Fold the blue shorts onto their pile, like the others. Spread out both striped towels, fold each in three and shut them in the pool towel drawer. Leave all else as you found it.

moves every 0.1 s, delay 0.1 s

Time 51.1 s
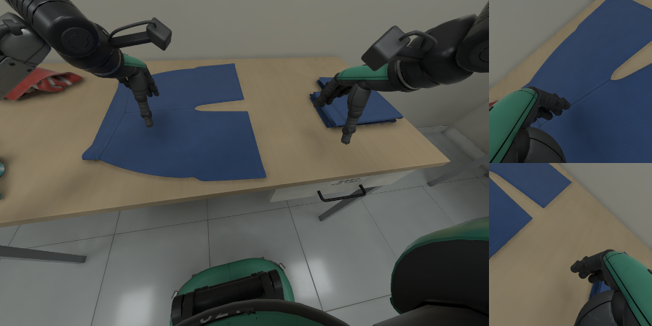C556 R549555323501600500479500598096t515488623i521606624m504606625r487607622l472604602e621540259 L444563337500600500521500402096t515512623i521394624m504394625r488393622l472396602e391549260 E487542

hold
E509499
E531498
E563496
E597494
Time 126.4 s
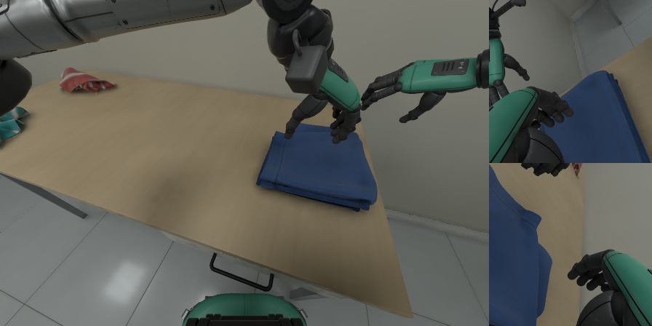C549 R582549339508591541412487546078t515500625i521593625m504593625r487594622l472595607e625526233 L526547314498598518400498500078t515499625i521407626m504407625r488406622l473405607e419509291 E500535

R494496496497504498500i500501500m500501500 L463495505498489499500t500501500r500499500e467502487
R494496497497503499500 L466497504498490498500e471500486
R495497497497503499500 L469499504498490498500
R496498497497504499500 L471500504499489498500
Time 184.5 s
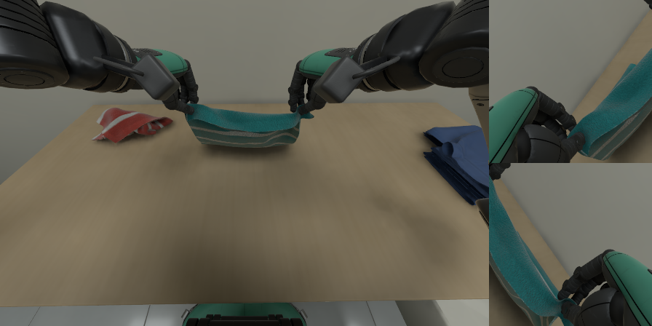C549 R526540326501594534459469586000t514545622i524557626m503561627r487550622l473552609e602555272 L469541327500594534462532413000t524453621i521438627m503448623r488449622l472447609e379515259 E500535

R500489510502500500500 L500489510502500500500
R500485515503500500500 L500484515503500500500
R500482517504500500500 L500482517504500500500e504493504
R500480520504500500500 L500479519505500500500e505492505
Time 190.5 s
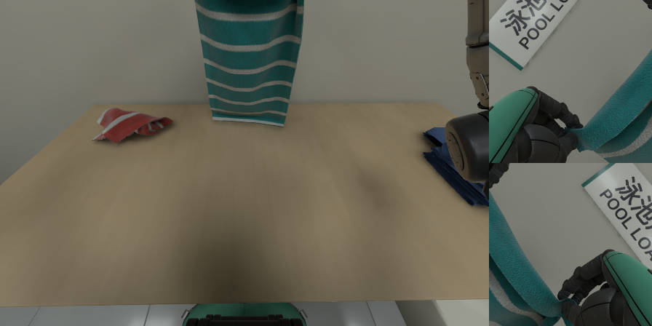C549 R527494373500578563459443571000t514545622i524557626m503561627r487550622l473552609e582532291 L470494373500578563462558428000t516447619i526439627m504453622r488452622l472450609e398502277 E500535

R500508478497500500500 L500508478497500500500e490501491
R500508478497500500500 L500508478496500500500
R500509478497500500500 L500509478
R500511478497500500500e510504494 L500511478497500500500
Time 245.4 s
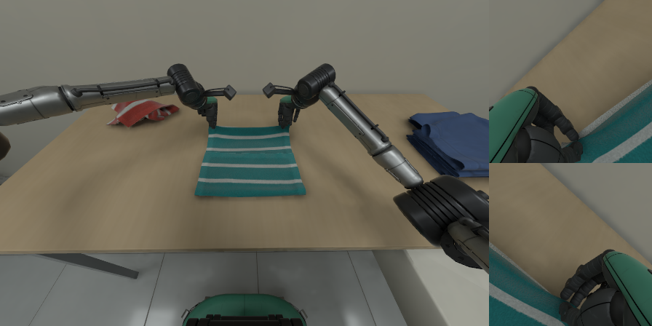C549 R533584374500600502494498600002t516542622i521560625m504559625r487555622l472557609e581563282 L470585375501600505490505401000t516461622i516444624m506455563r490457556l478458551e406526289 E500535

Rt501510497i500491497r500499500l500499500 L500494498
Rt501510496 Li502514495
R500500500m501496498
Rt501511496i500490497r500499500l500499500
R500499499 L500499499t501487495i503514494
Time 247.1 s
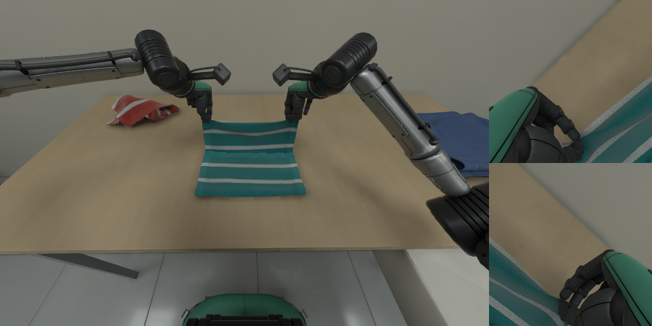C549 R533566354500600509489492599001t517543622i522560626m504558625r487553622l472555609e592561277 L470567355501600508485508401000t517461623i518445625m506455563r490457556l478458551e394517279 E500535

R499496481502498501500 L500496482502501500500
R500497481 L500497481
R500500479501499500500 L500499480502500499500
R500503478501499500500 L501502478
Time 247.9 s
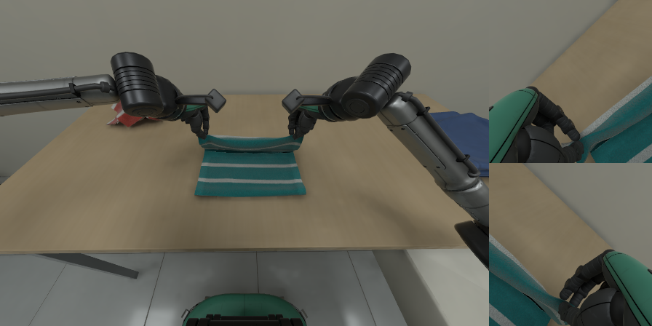C549 R533567337499599513485486598001t517543622i522560626m504558625r487553622l472555609e600564268 L470568339502599513484514402000t517461623i518445625m506455563r490457556l478458551e387518272 E500535

R500511480502499500500 L500511479
R500512482 L500511482501500500500
R500512485501499501500 L500512484
R500512486m500495498 L500512486501500500500
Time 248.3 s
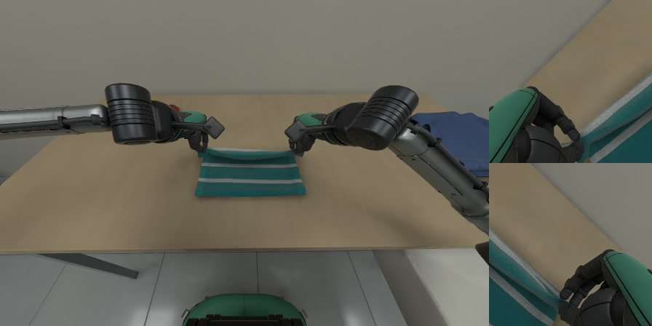C549 R533573329498599516483484597001t517543622i522560626m504558625r487553622l472555609e605566259 L470573330502599516483516403000t517461623i518445625m506455563r490457556l478458551e384521269 E500535

R500513487501500500500 L500513487
R500515488 L500514488501500499500
R500516489501500500500 L500516489501500499500
R500516489 L500516489501500500500
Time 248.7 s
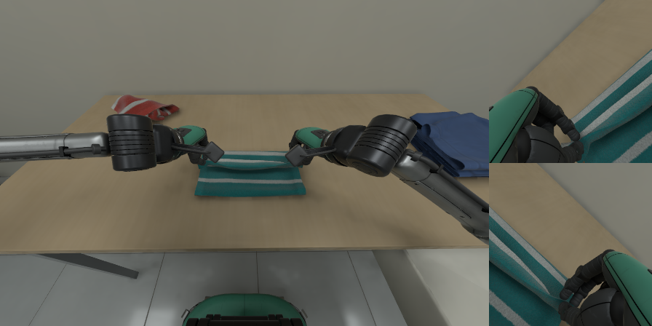C549 R533578324498598517483483597001t517543622i522560626m504558625r487553622l472555609e608567255 L470579325503598517483518403000t517460623i518445625m506455563r490457556l478458551e383523267 E500535

R500514491501500501500e507498488 L500514490501500500500
R499512492e506497490 L500511492
R500509494 L499509494
R500506496t500509497i499490497 L499506497t500488496
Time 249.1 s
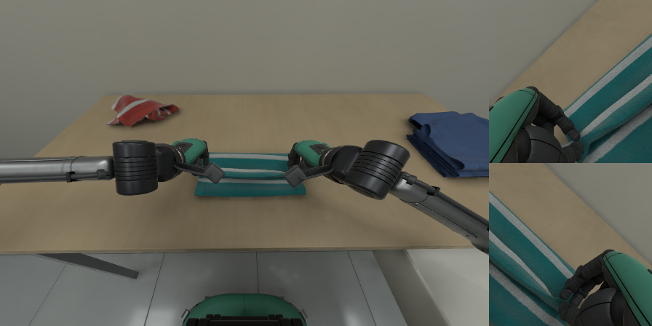C549 R532584321497598519483481597001t517543622i522560626m504558625r487553622l472555609e610566250 L470584321503598518483519403000t517460623i518445625m506455563r490457556l478458551e382526267 E500535

Rt500506498i499492497m500497499 Lt500489496i501513495
Rt499505498
R500499500499500499500t499502499i499494498m500498499r500501500l500501500 Lt499493498i500509497m500501502r500501502l500500501
Rt499497501i500497499m500500499r500504500l500504500 L500499500499500500500t499500500i500502499m500500504r500504504l500501503
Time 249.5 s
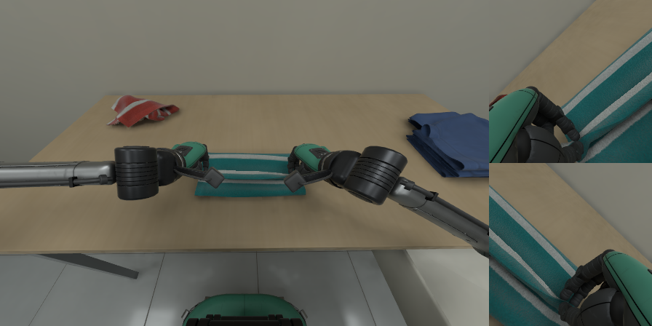C549 R532585320497598518483482597002t516542623i521560626m504558625r487553622l473555609e611566249 L470586321503598518483519403000t517461623i517444625m506455563r490457556l478458551e382527267 E500535

R500499501498500500500t499490502i500503500m500504500r500508500l500506500 L500499500497500501500t498508501i498494500m500501508r500502508l501502507
R500499501497500500500t499492502i500501500m500502500l500506500 L500498500497500501500t499506501i499496500m500501506r500501505l500501504
R500498501497500499500t499488501i500507500m500507500r500509500l500509500 L500498500497500500500t499511501i498490500m500500504r500500503
R500498500497500499500t500497500i500501500m500501500r500502500l500503500 L500498500497500500500t500504501i499496501m500500502r500500502l500500502
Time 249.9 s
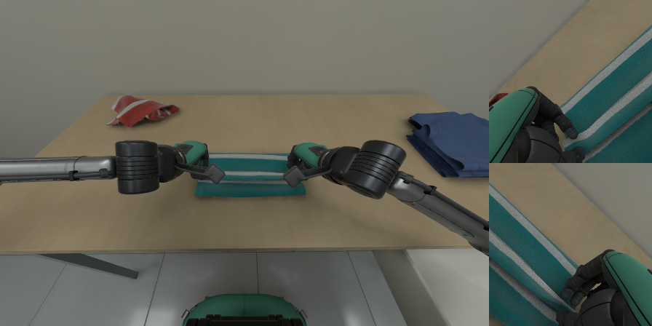C549 R532585320498599515483485597012t515534624i521561625m504561625r487561622l473562609e610567250 L470585321503599515483515403003t515467624i516440625m507456570r490459563l478460557e382526267 E500535

R499498500497500500500t500494500i500506500m500506500r500506500l500507500 L500499501497500501500t500507500i499492500m500500502
R500498500497500500500t500499500i500501500m500501500r500502500l500502500 L501499501497500501500t500502500i500498500m500500502r500500502
R500499500497500499500t500493500i500507500m500507500r500507500l500507500 L501498500497500501500t500507500i500494500m500500502r500500502
R500499501497500499500t500498500i500501500m500501500r500501500l500501500 L500498500497500500500t500502500i500498500l501501501
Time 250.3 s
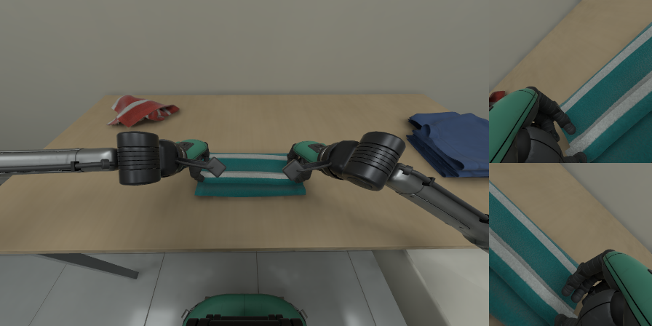C549 R532585320499599510483489598022t515528625i521565625m504565625r487566622l473568609e609567252 L470585321502599510483511402014t515473624i515433625m507456573r490460565l478460559e383526268 E500535

Rt500494500i500506500m500506500r500506500l500506500 L500499500498500500500t500506500i500493500
R500499500498500500500t500494500i500506500m500506500r500506500l500506500 L500499500498500500500t500505500
L500499500
R500499500
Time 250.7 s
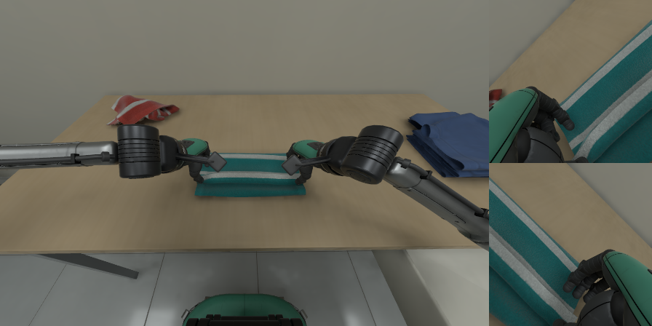C549 R532584320499600507483493598036t515521625i521572625m504573625r487573622l473575609e608567254 L470584321501600507483507402023t515479624i515426625m507456574r490460566l479461560e383525268 E500535

hold
hold
hold
hold
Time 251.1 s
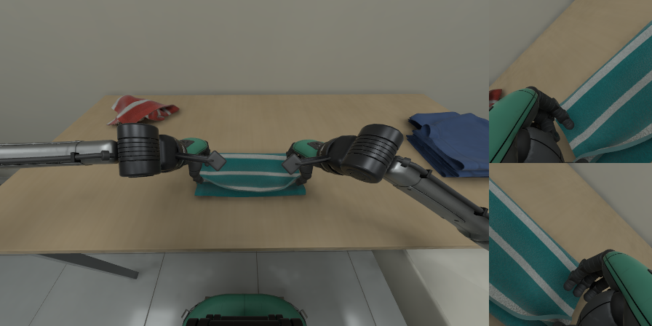C549 R532584320499600507483493598040t515520624i521574625m504574625r487575622l473577609e608567254 L470584321502600507483507402025t515481624i515426625m507456574r490460566l479461560e383525268 E500535

hold
R502499496498499499500t500499500i500501500m500501500r500501500l500501500 L499499495498502501500t500501500i499499500
R504499491496497499500t500498500i500502500m500502500r500502500l500502500 L497499491496504501500t500502500
R505498489495495499500 L496498489495505501500i500498500e494494492
R505497488495494499500t500498500i500502500m500502500r500502500l500502500 L496497488495506501500t500502500
R505497490495493499500 L496496490495507501500
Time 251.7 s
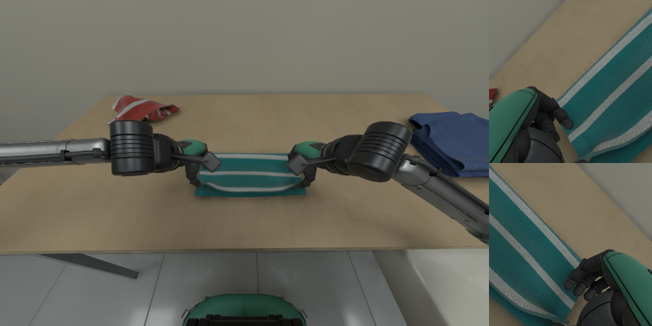C549 R534584317500600502479498598043t515518624i521576625m504576625r487576622l473578609e609566253 L469584318501600502478502402027t515482624i515425625m507456574r490460566l479461560e382524266 E500535

R505496493496492499500t500498500 L496496493496508501500i500499500
R504494497498491499500i500501500m500501500r500501500 L496494496498509501500i500499500
R504491500499490500500i500501500m500501500r500501500l500501500 L496491499499510500500t501501500i500498500
R503487501500488500500 L497488501500512500500t500501500
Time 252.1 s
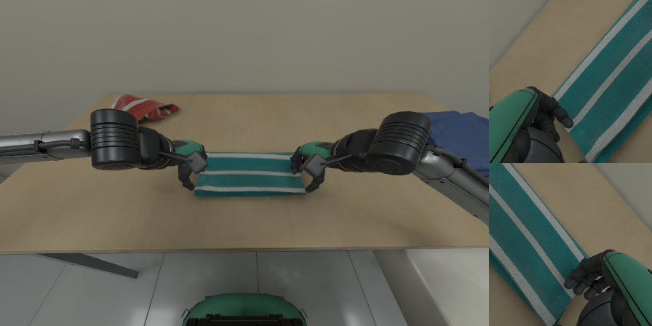C549 R536581314502600497466503594046t514516624i521577625m504577625r487578622l473579609e612562251 L467581314499600497466497406029t515483624i515423625m507456574r490460566l479461560e379522261 E500535

R503485501500487500500t501499500i500501500m500501500r500501500l500502500 L497485501500513500500t500502500
R503484502500487500500i500501500 L497484501500513500500
R502486502500486500500t500498500i500502500m500501500r500502500 L498485502500514500500t500502500i500499500
R502489503500486500500i500501500m500501500 L498489503500514500500
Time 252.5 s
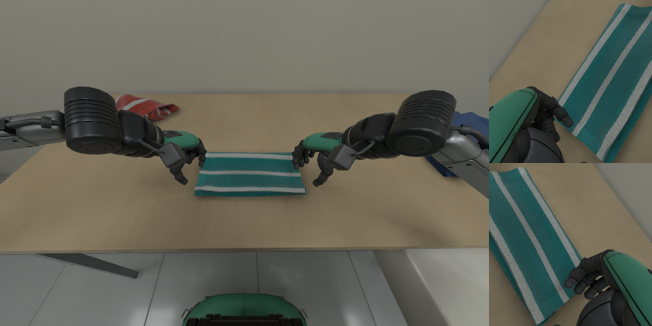C549 R537576314502600497451504587048t515516624i521578625m504578625r487579622l473581609e614559251 L466576315498600497451497413031t515485624i515422625m507456574r490460566l479461560e377522258 E500535

R501492503500486500500t500499500r500501500 L499492503500514500500
R500496503500486501500 L500496503500515500500
R499499504500485501500 L501499503500515499500
R498501505500484500500 L502501504500516499500e500498501
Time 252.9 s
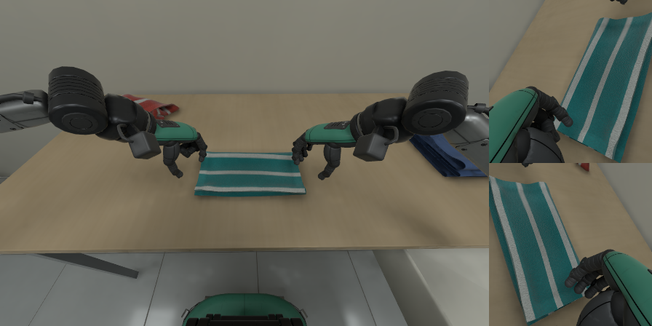C549 R537572316502600498432503573050t515514624i521579625m504579625r487580622l473581609e613558252 L465573316498600498431497427032t515486624i515421625m507456574r490460566l479461560e376522257 E500535

R496501505501483500500 L503501506500517499500
R495501506501483501500 L504501508501518499500
R495502507500482502500 L505502508501518499500
R495502508500482501500 L506502508501518499500
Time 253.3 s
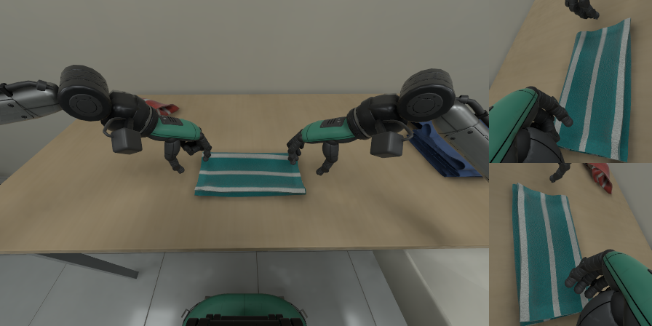C549 R536573318502600499416502554050t515514624i521579625m504579625r487580622l473581609e610560256 L467573319499600499415498447032t515486624i515421625m507456574r490460566l479461560e378522260 E500535

R494502508501482501500t500499500i500501500m500501500l500501500 L506502508500518499500i500499500
R494502508501483501500 L506502508500518499500
R494502508500483501500 L506501509501517498500
R494502508500484501500 L506502508501516498500
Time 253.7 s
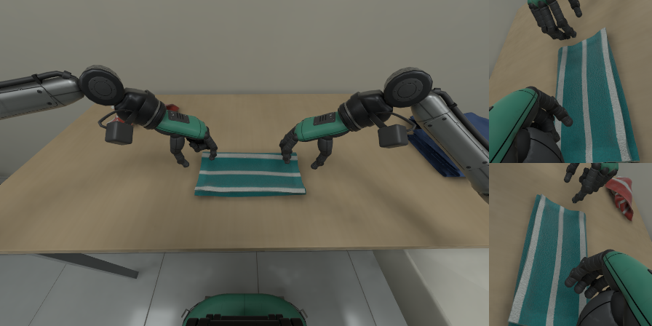C549 R533574321501600500406501533051t515514624i521580625m504580625r487580622l473582609e607562260 L469574322500600499405499468033t515486624i515420625m507456574r490460566l479461560e380523264 E500535

R494502508501486501500r500501500 L506502508501515499500t500501500
R494502506501487501500 L506502507500513499500
R495502505500489501500 L506502506500511499500e509499511
R496501505500491501500 L504502505501509499500
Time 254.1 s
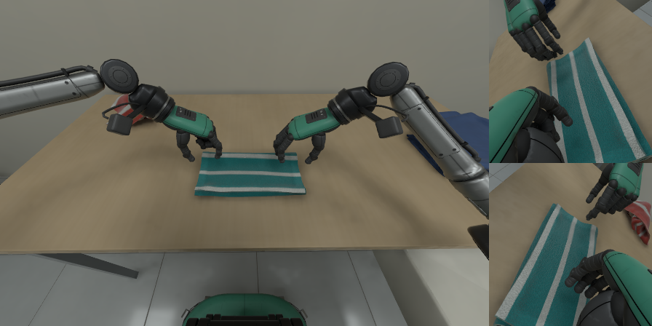C549 R531575324500600500401500511051t515514624i521580625m504580625r487581622l473582609e602563266 L472575326502600500401502489033t515486624i515420625m507456574r490460566l479461560e384525270 E500535

R497501504501493500500 L503501504501507499500
R498501502501496500500 L502501502500504500500
hold
hold
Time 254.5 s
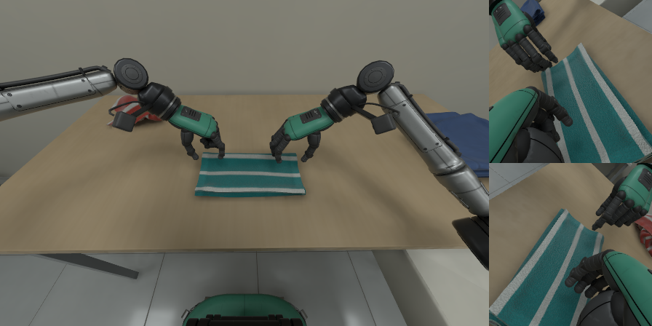C549 R529576326499600501400499500051t515514624i521580625m504580625r487581622l473582609e599564269 L473576328503600500400503500033t515487624i515420625m507456574r490460566l479461560e387525273 E500535

hold
R499504499t500498500i500502500m500502500r500501500l500502500 L502504499t500502500i500498500
R497509499499500500500t500497500i500503500m500503500r500502500l500503500 L504509499i500497500
R495512499r500503500 L506512499t500503500
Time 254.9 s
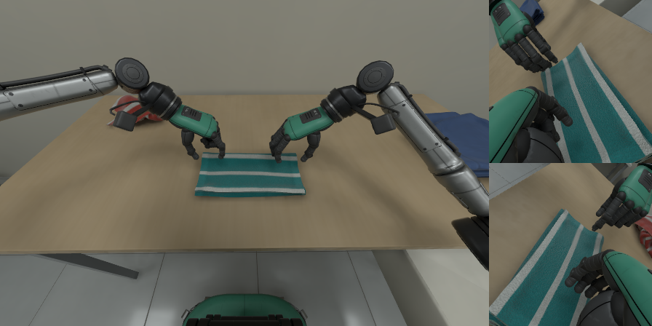C549 R529577326499600501400499501052t515513624i521580625m504580625r487581622l473583609e599564269 L474577328503600500400503500034t515487624i515420625m507456574r490460566l479461560e387526274 E500535

R495513500t500498500i500502500m500502500l500502500 L507513499500500501500i500498500
R495514499t500498500i500502500m500502500r500502500 L507515499t500502500i500498500
R495514499t500498500i500502500m500502500r500502500l500502500 L506515499t500502500i500498500
R496513499t500497500i500502500m500502500r500503500l500502500 L504513499t500503500i500497500
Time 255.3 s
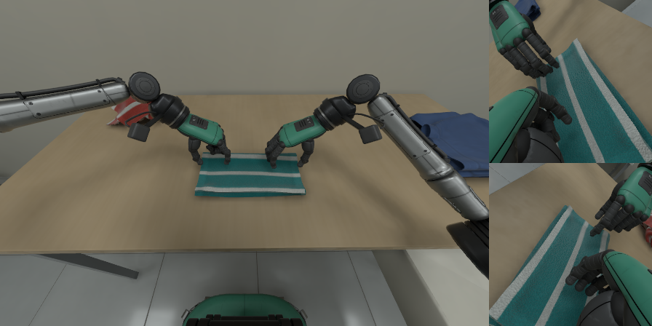C549 R527582326499600500400499501058t515510624i521583625m504583625r487584622l473586609e598566268 L476582327502600500400502500038t515490624i515417625m507456574r490460566l479461560e389528275 E500535

R498512499i500502500m500502500 L503511499i500498500
R499510499 L501510499
R500508500 L500509500
R500507500 L500508500
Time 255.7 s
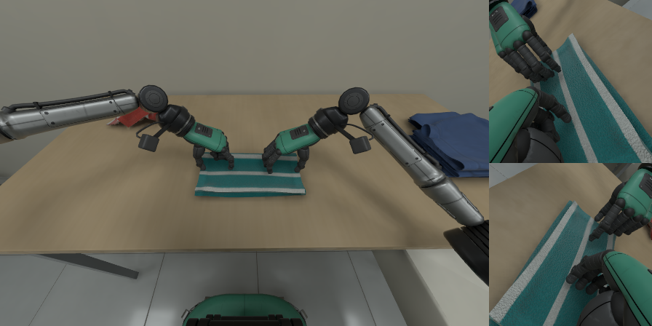C549 R526588326499600500400499500063t515508624i521586625m504586625r487587622l473588609e598568267 L478588327502600500400502500042t515492624i515414625m507456574r490460566l479461560e390530276 E500535

R500507500 L500506500
R500505500 L500505500
R500503500 L500504500
R500502499
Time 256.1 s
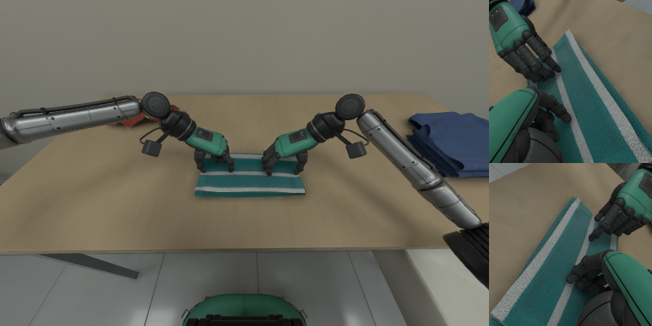C549 R526590326499600500400499501063t515508624i521586625m504586625r487587622l473588609e598569266 L478591327502600500400502500042t515493624i515414625m507456574r490460566l479461560e390531276 E500535

Lt501499500
R500501500
Rt501501500
hold
hold
L500502500
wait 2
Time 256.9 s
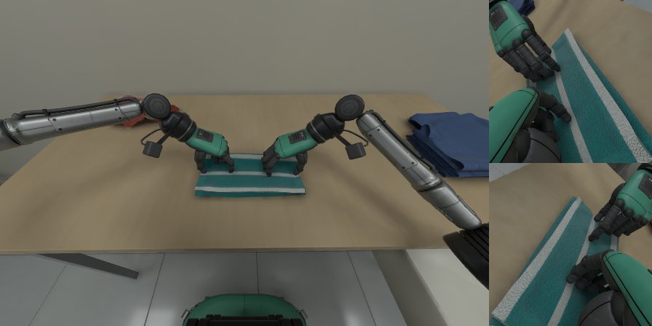C549 R526591326499600500400499501063t515508624i521586625m504586625r487587622l473588609e598569266 L478591327502600500400502500042t515493624i515414625m507456574r490460566l479461560e390531276 E500535

Rt501501500
hold
Rt501503500i500497500m500498501r500497500l500498500 Lt500497500i500503500
R499501500t501509500i500496500m500498500r500494500l500494500 L501501499t500492500i500508500r500500499l500500499
R498501500t501518499i500491500m500495500 L502501499t501483499i501517499m500500497r500500497l500500498
R498501500t502528496i499485499m500492499r500495500l499496500 L503502500t502473496i502527496l500500497
R497501500t502527494i499484498m500490498r500495500l499496500 L503502500t502471494i503528494m500500497r500500497
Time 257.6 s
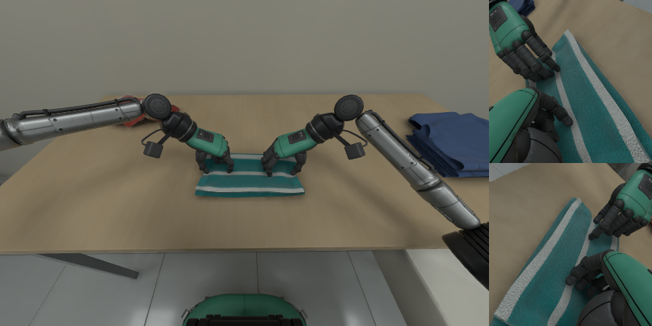C549 R525591326499600500400499501041t516524624i521578625m504582625r487581622l473582609e597569266 L479591327502600500400502500020t515478623i516430624m507456571r490460564l479461558e390531277 E500535

R497501500t501517496i500487498m500489499r500492500l500492500 L503501500t501482496i502517496m500500497r500500497l501499497
R497500500t500505499m500491499r500492500l500493500 L503501500t501493499i501507499e503496503
R497500500t499496502i500498500m500496500r500495500 L503500500t500500501i500501500m500500499r500500499l501500500
R497500500t499488503i500503501m500499501r501500500l500500499 L503500500t499507502i499494502m500500502r500500502l500500502
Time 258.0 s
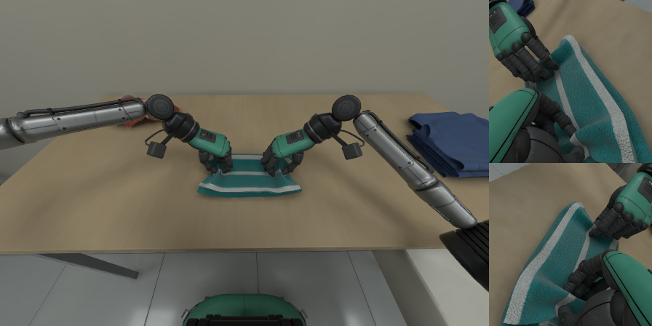C549 R524591326499600500400499501019t517537621i521568624m504573624r487573622l473575610e597569267 L480591327502600500400502500004t516467622i517439623m507456569r490460561l479460555e391531277 E500535

R497501500t499484503i500506501m500502501r500503500l500502500 L504501500t498513502i498487502m499499504r500501503l500500504
R497501500i500504501m500499501r500501500l500501500 L504501500t499509502i498491502r500500502
R497501500t499491502i500503501 L503501500t499509501i498492501m500500502r500500502l500500502
R497501500t499498501i500500501m500498500r500497500l500497500 L503501500t500504501i499497501m500500501
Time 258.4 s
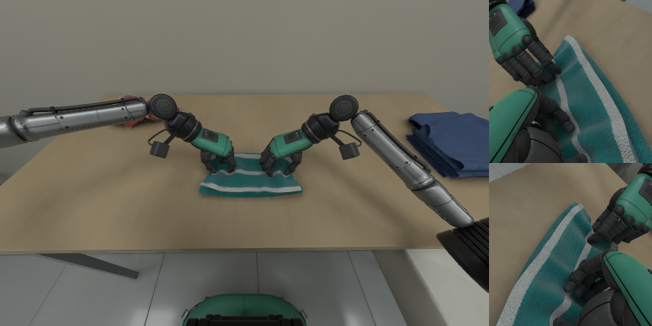C549 R523591326499600500400499501034t515523624i521571625m504573625r487574622l473576609e596569267 L481591327502600500400502500018t515476624i515430625m506455572r490460564l479460559e392530278 E500535

R497501500t500504500i500499500r500494500l500494500 L503501500m500501501r500500502
R497501500t501515497i500494499m500497499r500494500l500494500 Lt500498501i500501501m500501502
R497501500t502525493i500489497m500494498r500495500l500495500 L502502500t501494499i501505499m500501501
Rt503527491i500487496m500493498r500497500 L502502500t501482496i502516496m500500498r500499498l500500498
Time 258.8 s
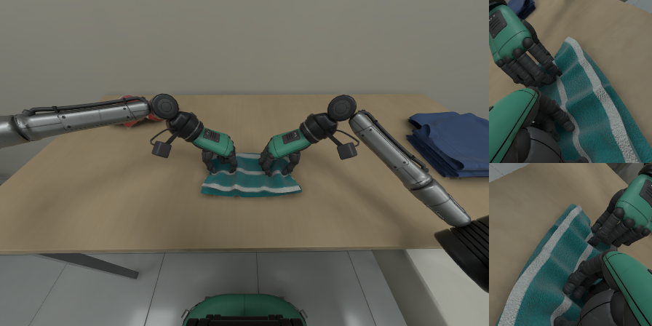C549 R522591326499600500400499501019t516534622i521565624m504569624r487567622l473569609e596570268 L482591327502600501400502500019t515477625i515430626m506457574r491460566l479461559e392530279 E500535

Rt502518494i500490497m500494499r500497500l500497500 Lt503473492i504525492m500500497r500500497
Rt501508498i500493499r500497500l500497500 Lt502479494i503519494m500500497l501500497
R499500500r500497500l500497500 Lm500500497r500500497
Rt500507498i500492499m500495500r500496500l500497500 Li501512496m500500497r500500497l501500498
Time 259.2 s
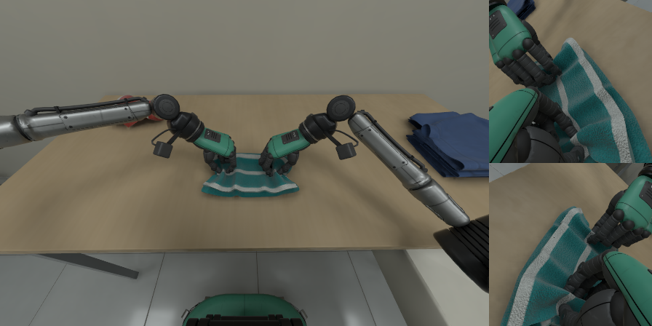C549 R521591326499600500400499501010t517539621i521564625m504566624r487564622l473566609e595570268 L482591327502600500400502500002t516466623i517441623m506457570r491460563l479461556e392530279 E500535

Rt500505499i500493499m500496500l500497500 Lt501489497i501510497m500500497l500500498
Rt500507498i500493498r500497500 L501501499t501487496i501512496m500500497r499500497l500500498
Rt501517493i499487496m501493498r500497500l500497500 Lt502479492i503520492m500500497l500500498
Rt501519492 Lt502477491i503522491m500500497r500499497l500499498
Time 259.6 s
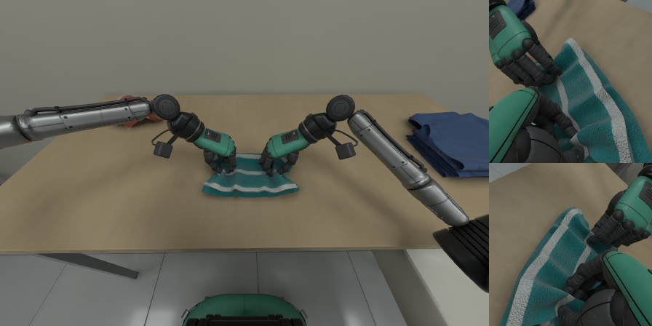C549 R521591326499600500400499501009t516539622i521563625m504564625r487561622l473562609e595570268 L483591327502600500400502500001t516465623i517442624m506457566r490460560l479460554e393530279 E500535

Ri499486495m500493498 L500501500t502477491m500500497l500499498
Rt502519492i500486495r500498499l500499500 Lt502477491i501522490m500499498r500499498
Rm500493498l500499500 Lt501476491r499499499l500499499
Rt502519492i500485495r500497500 Lt502476490i500522489m500499499
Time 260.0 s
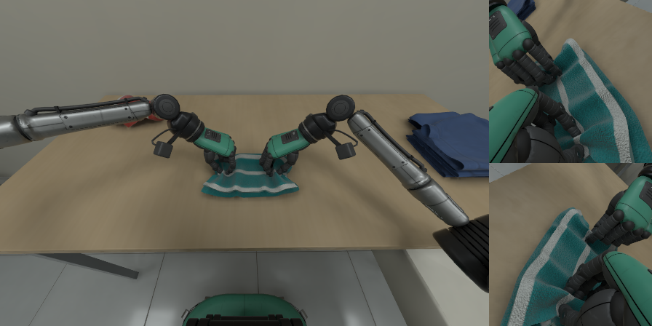C549 R521591326499600500400499500007t516540622i521562625m504562625r487560622l473561609e595570268 L483591327502600500400502500000t515464623i519443624m506456564r490459557l479459552e393530279 E500535

Rl500499500 Lt504476490i503523489r500499499l500499499
Rt502520491m501493497l500499500 Lt505476490r500499499
Rm501492497l500498500 Lr500498499
Li504524489
hold
R500500500 L500500500
R500499500 L500499500t505475490
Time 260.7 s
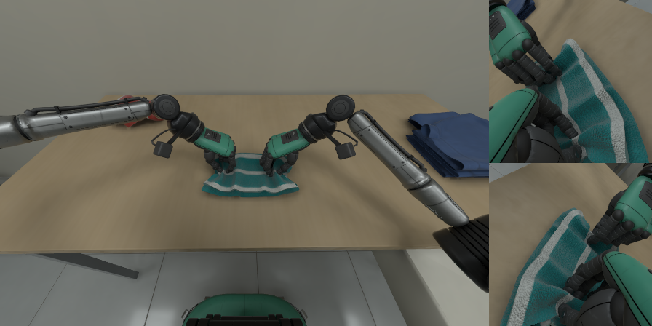C549 R521590326499600500400499501007t517540622i521562625m505562625r487558622l473558609e595570268 L483591327502600500400502500000t513463623i516442624m506455563r490457556l478458551e393530279 E500535

R500498500i499484494 L500498500
R500496500r500498499 L500496500
R500492500i499484495 L500492500i505525488
R500488500 L500488500t505475489
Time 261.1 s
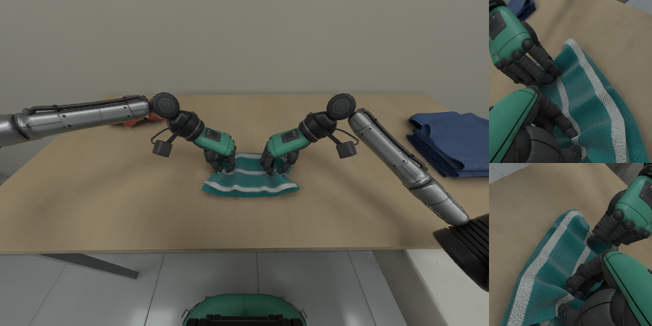C549 R521590326499600500400499501007t517540622i521562625m505562625r487558622l473558609e595569268 L483590327502600500400502500000t513463623i516442625m506455563r490457556l478458551e392530279 E500535

R500484500 L500484500
R500481500t502521491m500492497 L500481500
R500479500r501498500 L500478500
R500478500i499484494l500499500 L500478500
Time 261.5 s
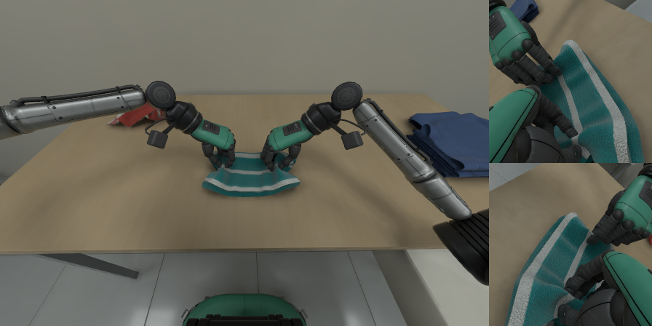C549 R521583326499600500400499501007t517540622i521561626m505561625r487557622l473558609e595567270 L483584327502600500400502500000t513463623i516442624m506455563r490457556l478458551e392528278 E500535

R500478500t502522491 L500478500e501489500
R500479500m500491497r500498499 L500479500
R500483500t502522490i500483494 L500483499
R501487500r500497499 L500487499
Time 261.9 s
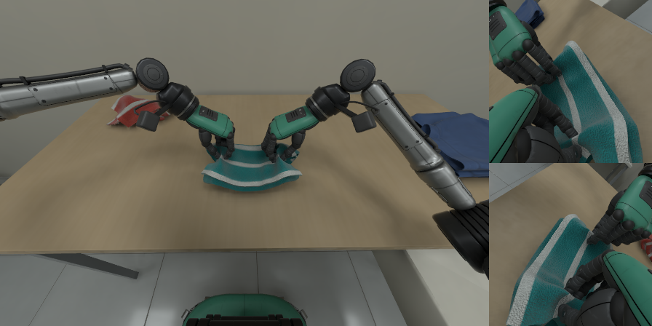C549 R521573326499600500400499501006t516540623i520562626m504561626r488557622l473557609e594564274 L482574327502600500400502500000t513463623i516442624m506455563r490457556l478458551e392524278 E500535

R500493500l500499500
R500497500i500482494
Rt502523490
Rm500491496 L500499500
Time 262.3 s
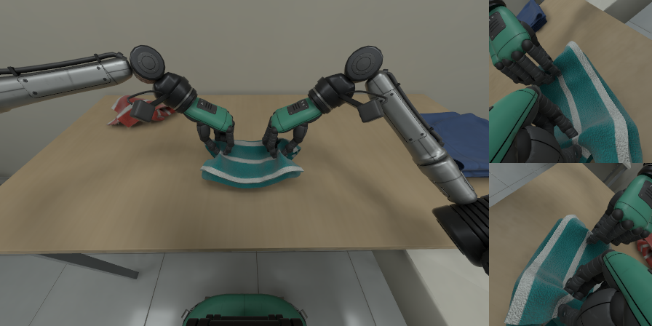C549 R521571326499600500400499501006t517540623i521561626m504561626r487556622l473556609e594563274 L482572327502600500400502500000t513463623i516442624m506455563r490457556l478458551e392523278 E500535

Ri499482493m500490496l499499500
Rt502524489r500497500
Rm501490496
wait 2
B499499500
B494496500
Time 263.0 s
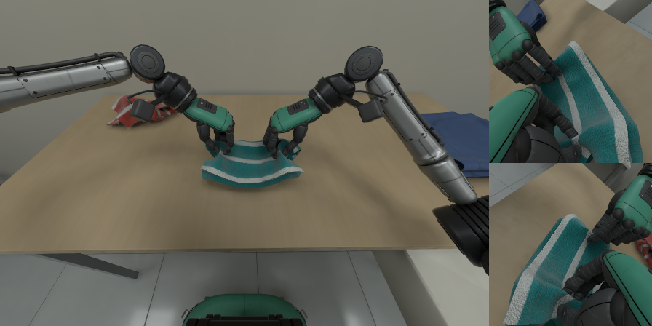C549 R521571326499600500400499501006t517540623i521561626m504560626r487555623l472555609e594563274 L482572327502600500400502500000t513463623i516442624m506455563r490457556l478458551e392523278 E500535

B487491500
B479486500
B471481499
B465477499
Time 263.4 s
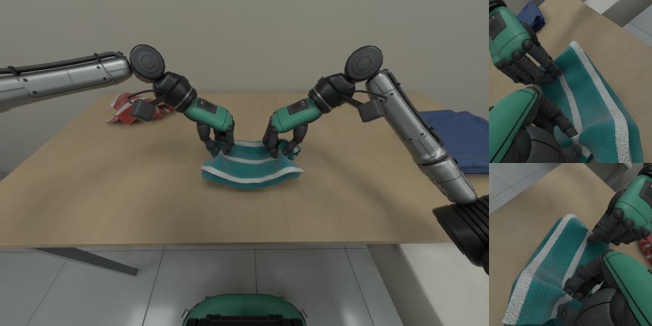C549 R521571326499600500400499501006t517540623i521561626m504560626r487555623l472555609e594563274 L483572327502600500400502500000t513463623i516442625m506455563r490457556l478458551e392523277 E500535

B460473499
B455470500
B451468499
L501499498 B449466499
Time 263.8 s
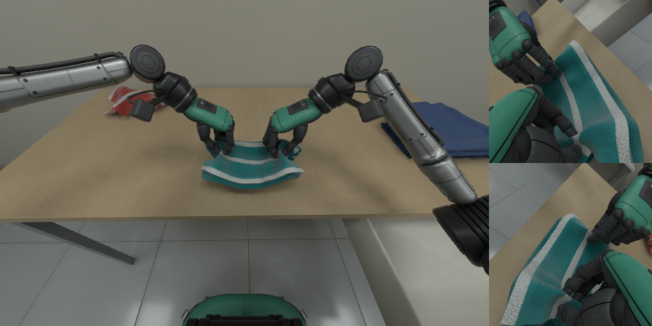C549 R521571326499600500400499501006t517540623i521561626m504560626r487555623l472555609e596563271 L483572327502600500400502500000t513463623i516442625m506455563r490457556l478458551e394523275 E500535

B447465499
B446464500
B447465499
B449466499
